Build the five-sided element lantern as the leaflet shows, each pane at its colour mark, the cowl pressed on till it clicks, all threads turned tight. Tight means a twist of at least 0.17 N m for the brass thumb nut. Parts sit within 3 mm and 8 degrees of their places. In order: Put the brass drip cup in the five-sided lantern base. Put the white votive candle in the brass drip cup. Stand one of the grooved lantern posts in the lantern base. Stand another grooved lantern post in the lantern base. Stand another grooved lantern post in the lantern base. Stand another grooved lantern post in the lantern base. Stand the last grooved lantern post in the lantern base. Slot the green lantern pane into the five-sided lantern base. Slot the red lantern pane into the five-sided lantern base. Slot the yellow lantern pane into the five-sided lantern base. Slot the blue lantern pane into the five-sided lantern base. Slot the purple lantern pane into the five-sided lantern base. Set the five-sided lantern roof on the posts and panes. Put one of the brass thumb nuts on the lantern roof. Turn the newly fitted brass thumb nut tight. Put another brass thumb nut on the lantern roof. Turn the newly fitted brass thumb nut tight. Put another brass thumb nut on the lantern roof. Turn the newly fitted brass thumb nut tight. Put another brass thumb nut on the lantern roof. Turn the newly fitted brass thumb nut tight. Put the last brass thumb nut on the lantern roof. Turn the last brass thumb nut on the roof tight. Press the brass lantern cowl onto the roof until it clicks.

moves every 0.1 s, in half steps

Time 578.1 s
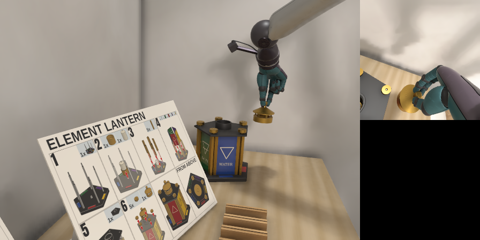C515 R566553507500600500552500585007t515534624i524555626m507557626r490543556l478541551e611455430

R356478503
R360498502
R382508502
R409508500
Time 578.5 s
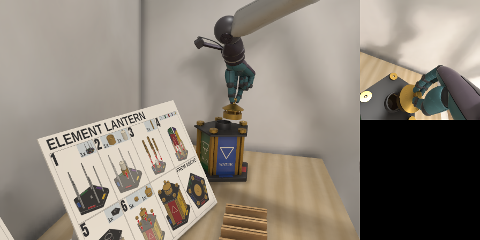C515 R542552507501600500552500585007t515534624i524555626m507557626r490543556l478541551e595461433

R447504502
R478500500
hold
hold
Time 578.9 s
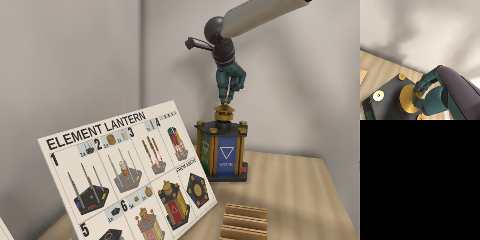C515 R537553507500600500552500585007t515534624i524555626m507557626r490543556l478541551e590464433

hold
R502502500
R504508501
R506512501
R506512501
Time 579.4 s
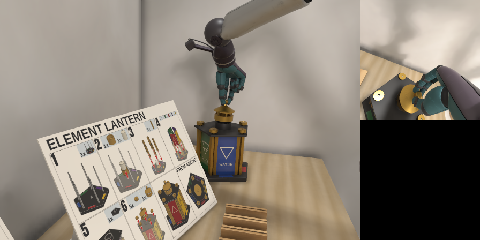C515 R537554507500600500552500585007t515534624i524555626m507557626r490543556l478541551e590464433

R504512501
R502510500
R502510500
R502508500
